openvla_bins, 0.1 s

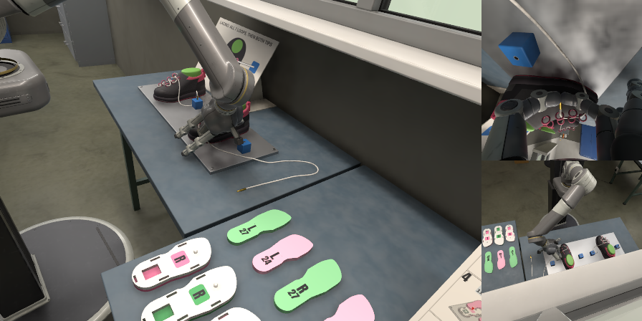R -73 -89 933, -19 31 93, -89 35 -30, 0, tips 0 -12 157, 30 119 162, 0 7 159, -30 117 163. Base. Camera 532, 9 -81 -58

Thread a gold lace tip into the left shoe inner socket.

128 129 128 125 128 130 0 128 128 128 128 126 130 128 128 128 128 127 129 128 128 128
